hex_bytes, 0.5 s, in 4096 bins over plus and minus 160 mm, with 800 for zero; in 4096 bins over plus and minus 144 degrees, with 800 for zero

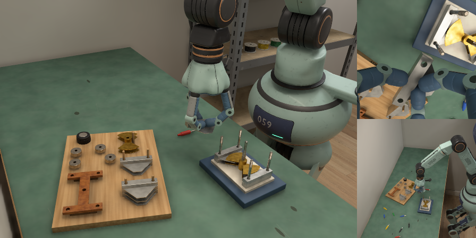R 65 378 602, 1 100 -4, 42 -4 -91, 11, tips 0 -20 133, 8 7 130, -7 6 131. Base. Camera 497, 2 52 86, 100 -3 0

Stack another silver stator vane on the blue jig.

AF19018DF8008027B4FFF800800800800800800800800800800800800
